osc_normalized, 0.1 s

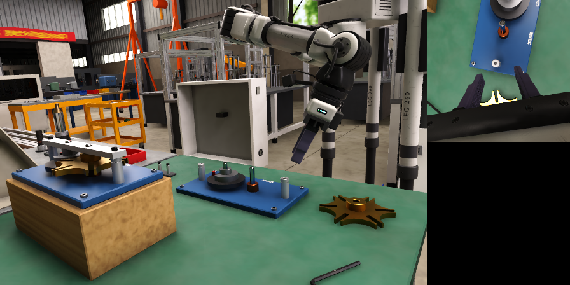R 627 212 914, 31 -30 -90, -71 -71 0, 54. Base. Camera 1079 691 1091, -45 -87 -22, -88 47 -7

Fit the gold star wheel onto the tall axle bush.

[-0.040, 0.076, -0.008, -0.002, -0.004, 0.205, 0.02, 0.000, 0.000, 0.000]
